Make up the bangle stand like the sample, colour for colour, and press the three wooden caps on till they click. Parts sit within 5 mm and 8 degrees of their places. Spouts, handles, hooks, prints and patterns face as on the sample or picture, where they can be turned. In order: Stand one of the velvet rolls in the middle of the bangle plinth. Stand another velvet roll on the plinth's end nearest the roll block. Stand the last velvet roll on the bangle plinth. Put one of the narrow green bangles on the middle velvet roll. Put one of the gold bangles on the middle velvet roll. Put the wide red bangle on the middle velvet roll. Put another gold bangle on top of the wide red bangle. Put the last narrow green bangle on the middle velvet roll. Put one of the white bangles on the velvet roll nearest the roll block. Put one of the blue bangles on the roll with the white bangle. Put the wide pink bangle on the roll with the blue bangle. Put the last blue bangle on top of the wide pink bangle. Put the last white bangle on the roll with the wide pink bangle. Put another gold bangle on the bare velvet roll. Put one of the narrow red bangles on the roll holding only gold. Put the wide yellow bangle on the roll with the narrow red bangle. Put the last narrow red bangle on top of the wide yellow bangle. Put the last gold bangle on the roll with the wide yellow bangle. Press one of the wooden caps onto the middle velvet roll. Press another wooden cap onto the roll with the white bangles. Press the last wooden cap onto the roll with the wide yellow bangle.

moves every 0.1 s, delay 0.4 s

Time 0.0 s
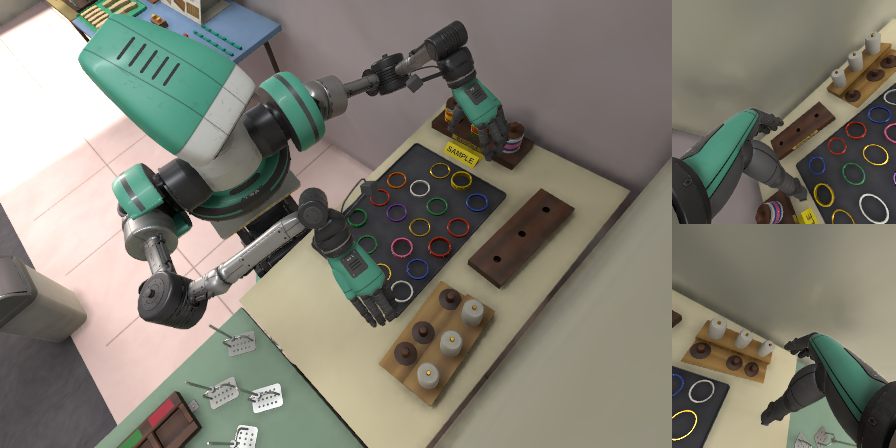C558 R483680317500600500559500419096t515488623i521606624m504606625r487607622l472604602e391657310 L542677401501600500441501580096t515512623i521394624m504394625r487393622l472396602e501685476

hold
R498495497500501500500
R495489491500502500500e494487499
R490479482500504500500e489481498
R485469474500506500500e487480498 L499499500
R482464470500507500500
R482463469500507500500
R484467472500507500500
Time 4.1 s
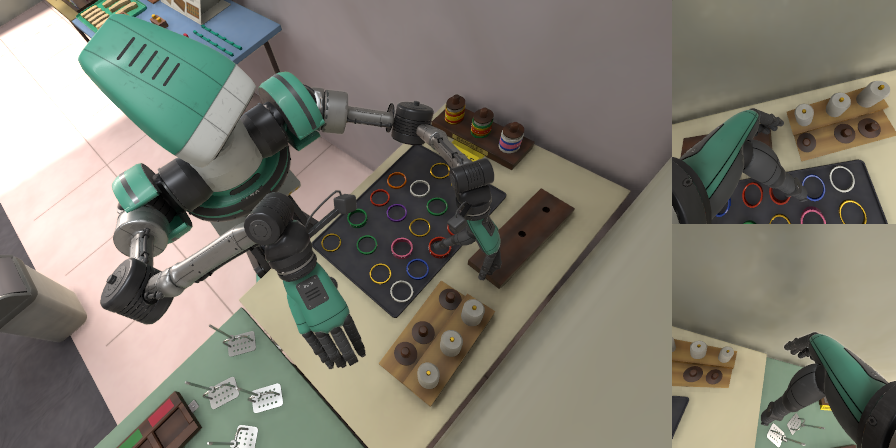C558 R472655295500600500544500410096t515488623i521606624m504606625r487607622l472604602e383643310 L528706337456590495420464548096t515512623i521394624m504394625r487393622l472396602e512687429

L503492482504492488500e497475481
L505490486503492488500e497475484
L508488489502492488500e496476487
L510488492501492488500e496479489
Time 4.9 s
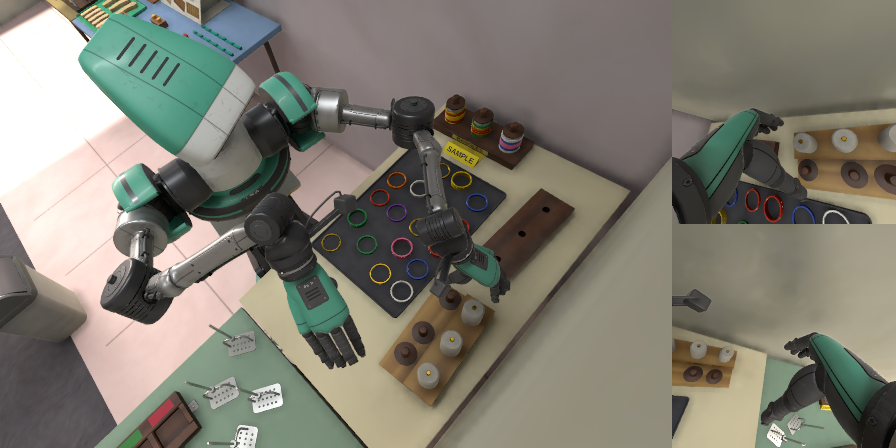C558 R472655295500600500544500410096t515488623i521606624m504606625r487607622l472604602e383642310 L531700321487599500404487523096t515512623i521394624m504394625r487393622l472396602e510667412

L504494499500498496500e498493497
L502496500500499498500
hold
hold
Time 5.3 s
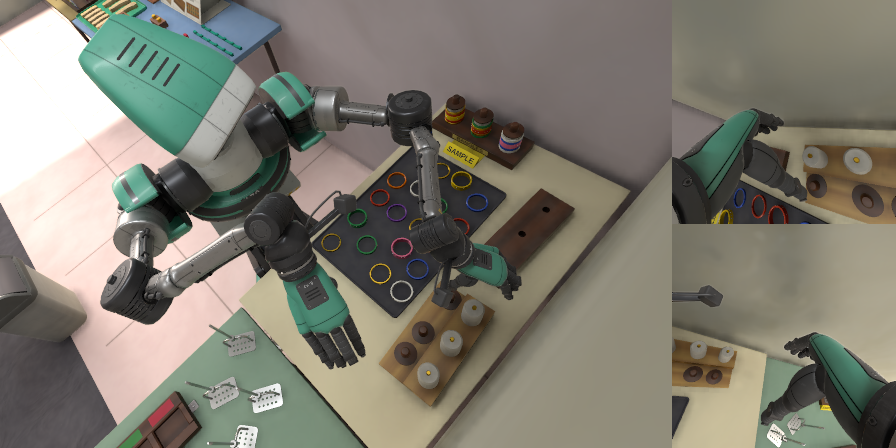C558 R472655295500600500544500410096t515488623i521606624m504606625r487607622l472604602e383643310 L535696319498600500401498516096t515512623i521394624m504394625r487393622l472396602e509661409

R500489500 L495497495500503500500t500499500i500501500m500502500r500502500l500501501
R499478501 L489494488500507500500t500493501i500507501m500507500r500507500l500505503
R499464501e505473515 L480498478500512499500t500489501i500512501m500512500r500512500l500508504
R499456501e504465521 L473505470500516499500t500485501i500514501m500512500r500512500l500508504
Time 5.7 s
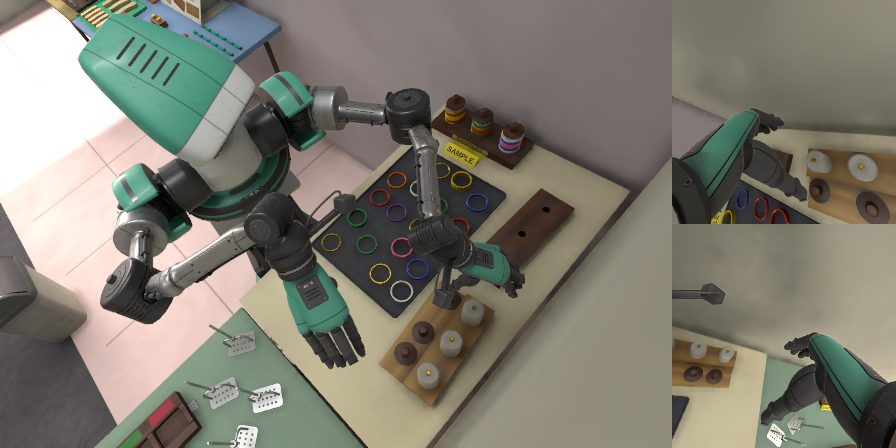C558 R472655295500600500544500410096t515488623i521606624m504606625r487607622l472604602e383643310 L536695319500600500401500515096t515512623i521394624m504394625r487393622l472396602e509660409

R500456501e507468523 L468512466500518500500t500494500i500507500m500506500r500506500
R500463501 L468514465499518500500t500491501i500504500r500506500l501506502
R500476500 L468517465499518500500t500498500i500501500m500502500r500502500l500499500
R500485500 L469518465499518499500t500495500i500502500m500501500r500504500l500503501
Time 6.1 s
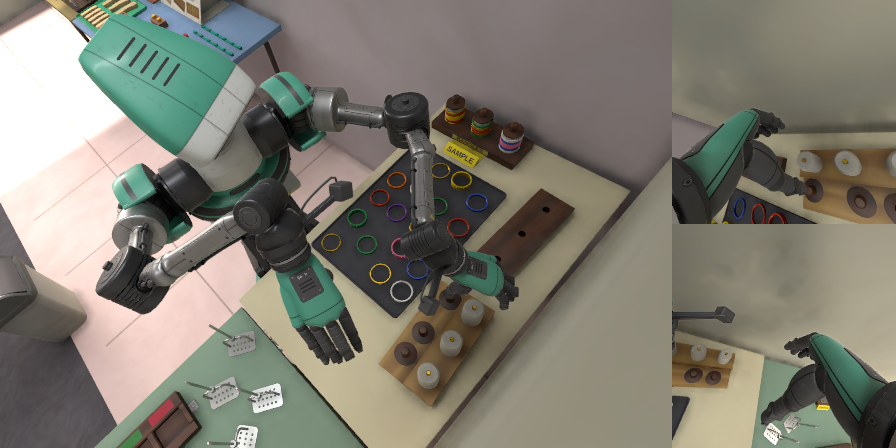C558 R472639295500600500544500410096t515488623i521606624m504606625r487607622l472604602e385633316 L527696309501600501406500533077t515499624i521408626m504406625r488406622l472404607e507660404

R500493499 L470519466500518499500t500485499i500507500m500504500l500502501
L472520470500517499500t500501500i500501500e486507482
L478520476499513500500t500504500m500503500e489507487
L485519483499509500500e492508491
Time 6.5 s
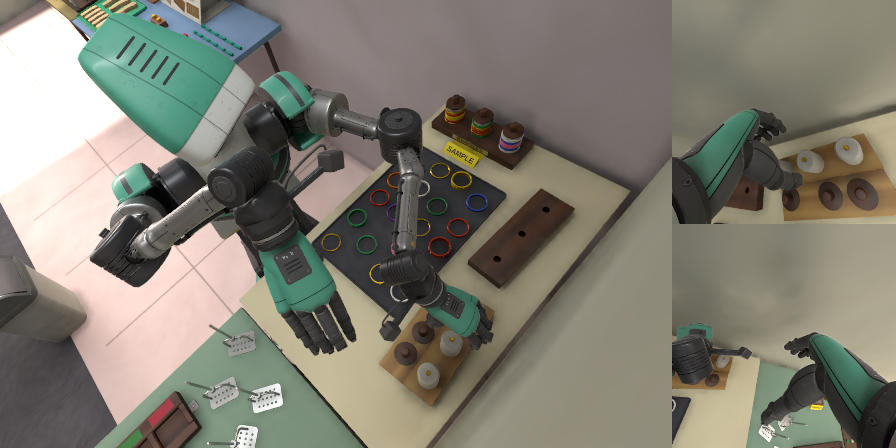C558 R472630296500600500544500410096t515488623i521606624m504606625r487607622l472604602e388627322 L516702296501600500416501554071t515495625i521410626m504408625r488409622l472406607e501663395

L492517492499505500500
R500500501 L497511498
L500505500
L500501501500500500500
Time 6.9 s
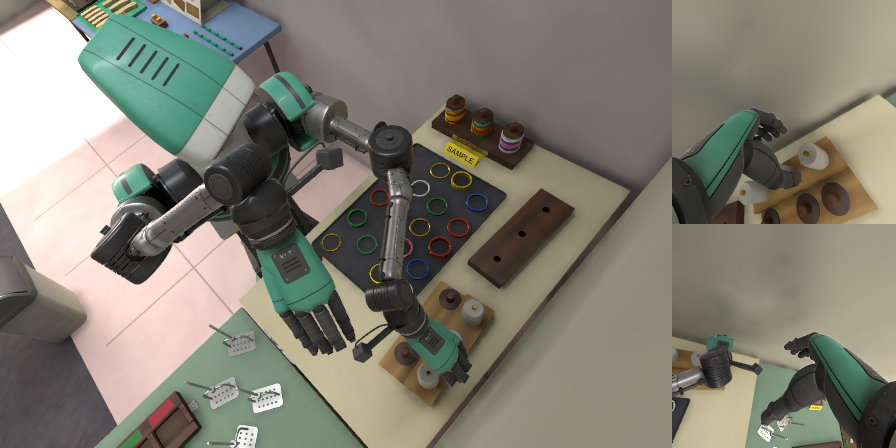C558 R472630295500600500544500410096t515488623i521606624m504606625r487607622l472604602e388626323 L506711285502600500428501570068t515494625i521412626m504411625r488411622l472409609e496667388

hold
hold
L499508500t500498500i500502500m500503500r500503500l500503501
L499516499t500496500i500504500m500505500r500505500l500505501
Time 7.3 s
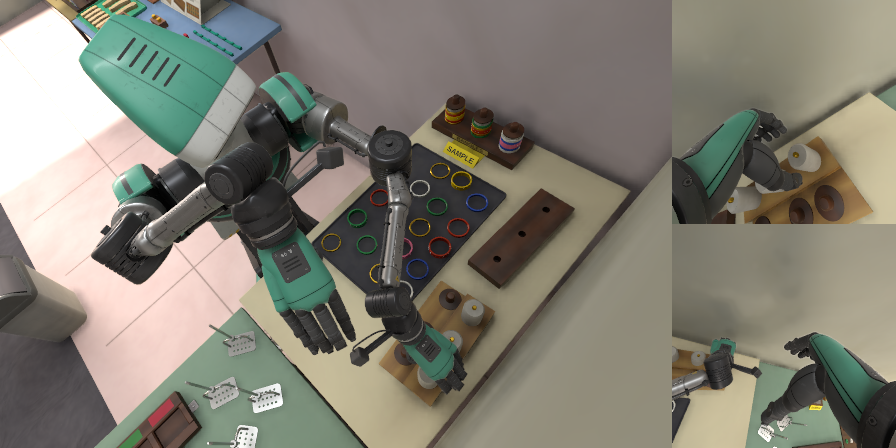C558 R472630295500600500544500410096t515488623i521606624m504606625r487607622l472604602e388626323 L506714284502600500430501571069t515495625i521411626m504411625r488411622l472409609e496668388

L499523500i500504500m500505500r500505500
L499523500t500496500i500504500m500505500r500505500l500503500
L500520501t500496500i500505500m500505500r500505500l500503499
L500513500t500496500m500505500r500505500
L500507500t500496500i500505500m500505500r500505500l500504500
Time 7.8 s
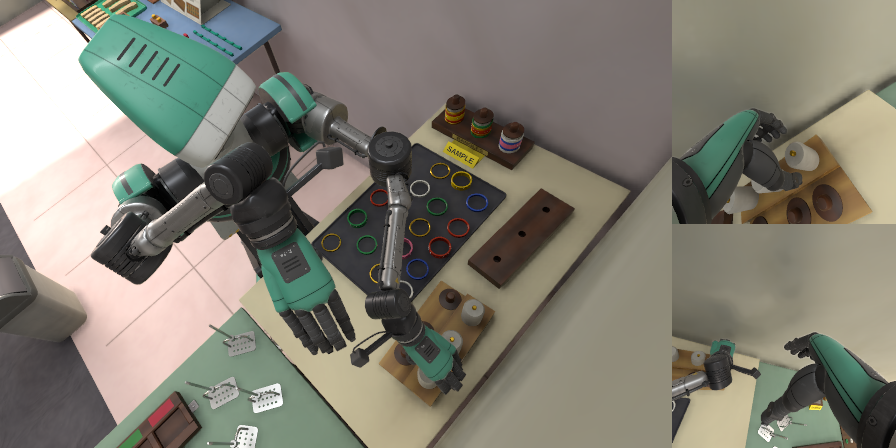C558 R472630295500600500544500410096t515488623i521606624m504606625r487607622l472604602e388627323 L505718284502600500430501571063t515493625i521414626m504415625r488414622l472413610e496671388

Lt500496500i500505500m500505500r500505500l500505500
Lt500496500i500505500m500505500r500505500l500506500
Lt500496500i500505500m500505500r500505500
Lt500496500i500505500m500505500r500505500l500505500
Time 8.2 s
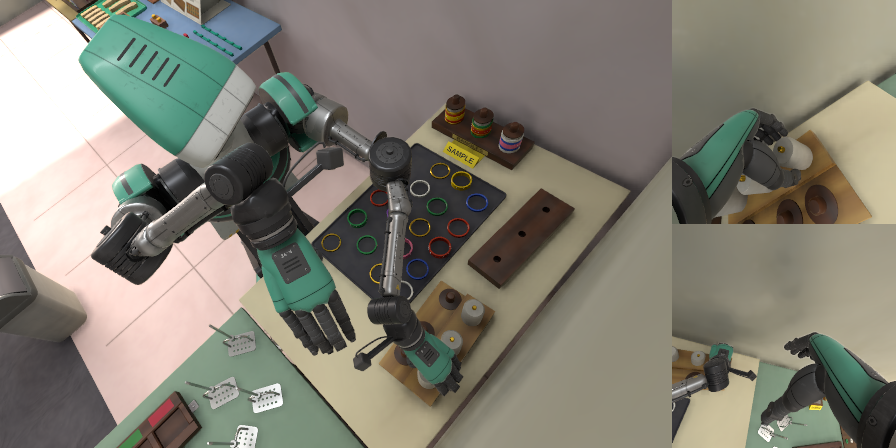C558 R472630295500600500544500410096t515488623i521606624m504606625r487607622l472604602e388627323 L505726284502600500430501571053t515488625i521419626m504420625r488420622l473417609e496674388

Lt500496500i500506500m500505500r500505500l500505500
Lt500495499i500503499m500501499r500505500l500506500
Lt501482496i500508498m500503498
Lt502471493i500513497m500506498
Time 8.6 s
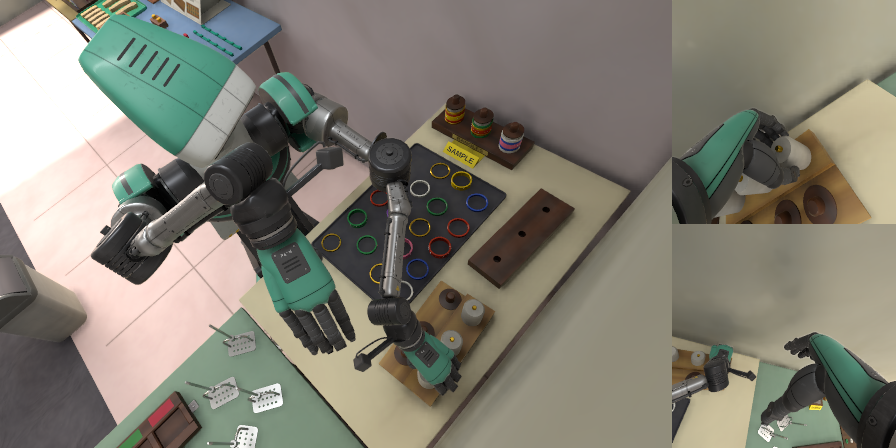C558 R472630295500600500544500410096t515488623i521606624m504606625r487607622l472604602e388627323 L505726284502600500430501571043t515484625i521425626m504426625r488426622l472423609e496674388

Lt502469491i499516496m500509497
L500496501t502470491i499519495m500511497r500501500l500501500
L500492500m500512497r500502500l500502500
L500484500
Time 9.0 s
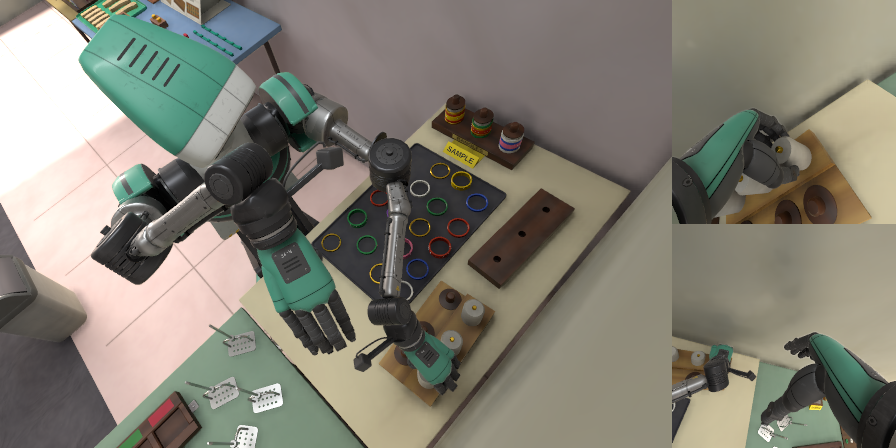C558 R472630295500600500544500410096t515488623i521606624m504606625r487607622l472604602e388627323 L505726284502600500430501571040t515482624i521426625m504427625r488432622l472429609e496674388

L499476500e500487500
L500465501500500501500e501482501
L502456503e502479502
L507451509
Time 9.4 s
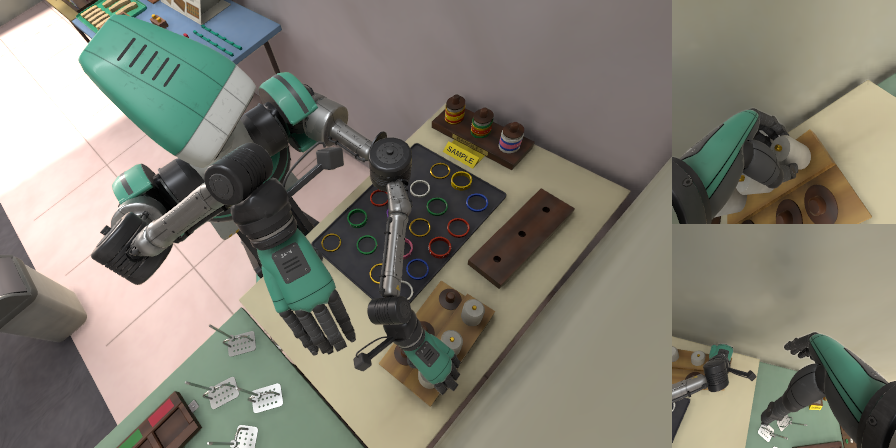C558 R472630295500600500544500410096t515488623i521606624m504606625r487607622l472604602e388627323 L505723284502600500430501571038t515480624i521426625m503427625r488434622l472431609e496673388

L513449515
L521457525
L527468533
R500499501 L533482539e524494536
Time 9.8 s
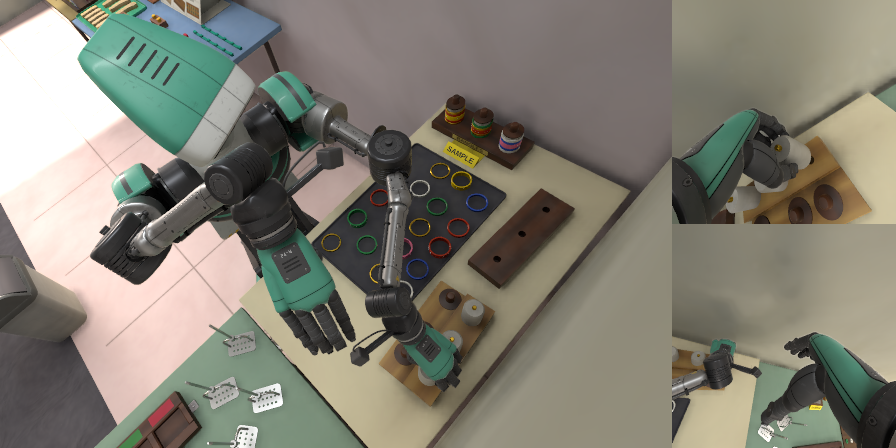C558 R472630295500600500544500410096t515488623i521606624m504606625r487607622l472604602e388626322 L506709285501600500430501571038t515480624i521426625m503427625r488434622l472432609e497665389

L536494542e523499539
L537503543e521504541
L537505543e518505543
L536508543
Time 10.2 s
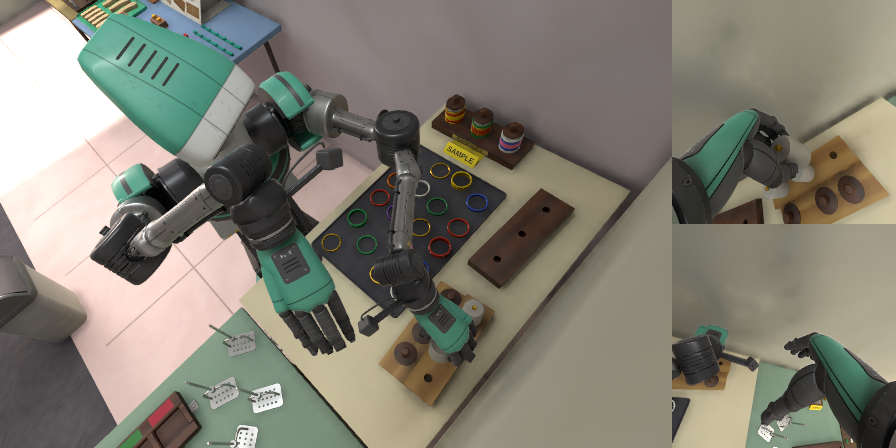C558 R472630295500600500544500410096t515488623i521606624m504606625r487607622l472604602e388626323 L517692299501600500430501571038t515480624i521426625m503427625r488434622l472432609e505660401

L537506543
L537506543
L536506543
L536507543
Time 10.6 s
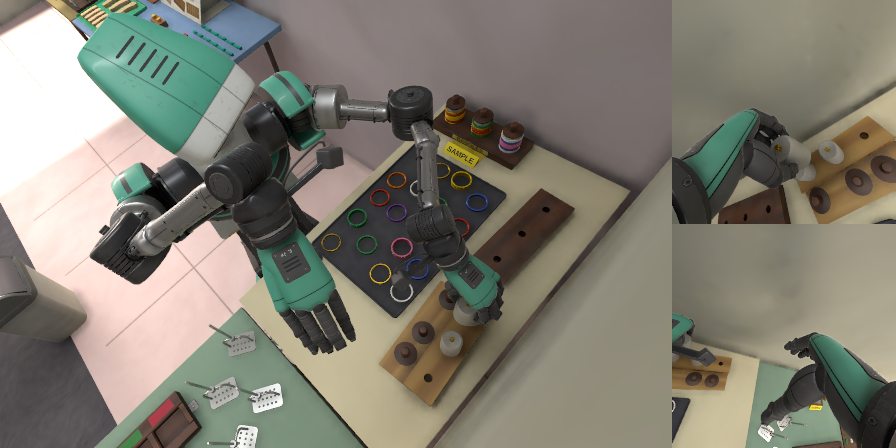C558 R472630295500600500544500410096t515488623i521606624m504606625r487607622l472604602e388626322 L532694317501600500429501571038t515480624i521426625m503427625r488434622l472432609e513663419

L536506543e501501537
L536507543
L537506543
L536509543
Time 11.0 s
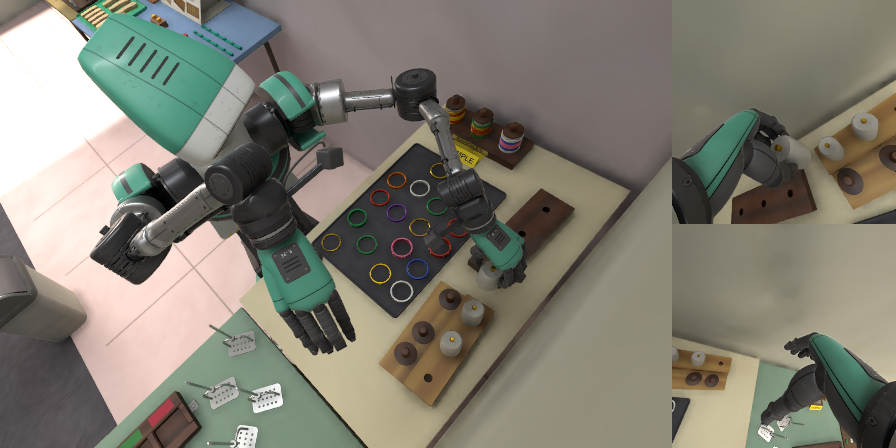C558 R472630295500600500544500410096t515488623i521606624m504606625r487607622l472604602e388626322 L547697335501600500430501571038t515480624i521426625m503427625r488434622l472432609e515666436

L536511541
L533517538
L529523535
L520527525
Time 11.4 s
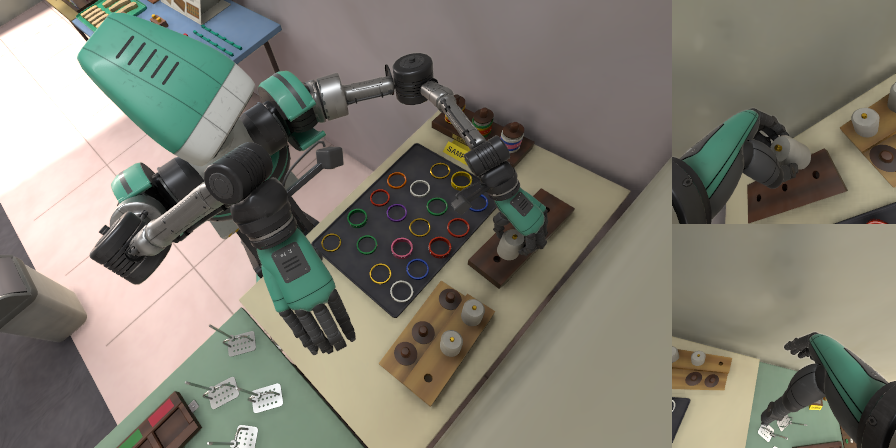C558 R472630295500600500544500410096t515488623i521606624m504606625r487607622l472604602e388626322 L563701354501600500430501571038t515480624i521426625m503427625r488434622l472432609e514667450

L512527515
L505521506
L501514502
L499506500
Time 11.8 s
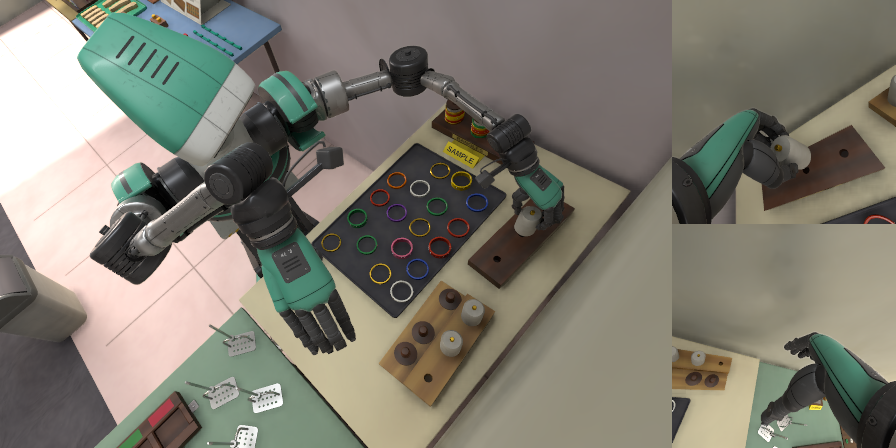C558 R472630295500600500544500410096t515488623i521606624m504606625r487607622l472604602e388626322 L574709367501600500430500571038t515480624i521426625m503427625r488434622l472432609e512669457

hold
hold
hold
hold
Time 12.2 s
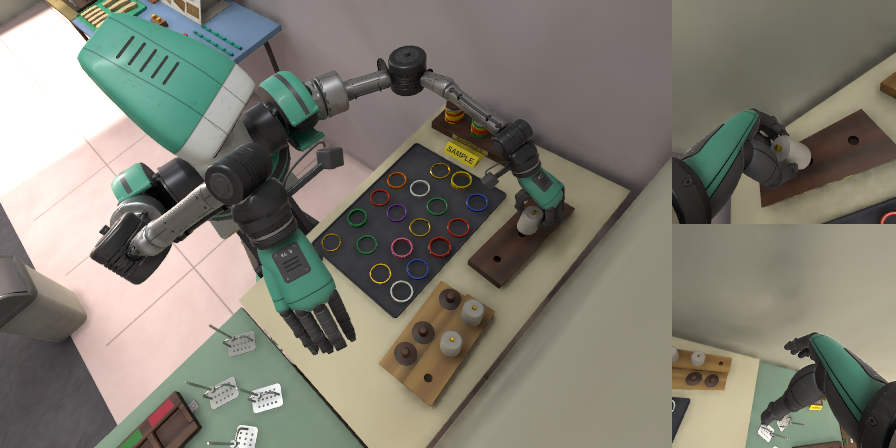C558 R472630295500600500544500410096t515488623i521606624m504606625r487607622l472604602e388626322 L576717370501600500430500571038t515480624i521426625m503427625r488434622l472432609e512670458

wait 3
L499504500t502471492i499520495m502512496
L498509501500500499500
L499511501
L500510501
L500512501
L499515501
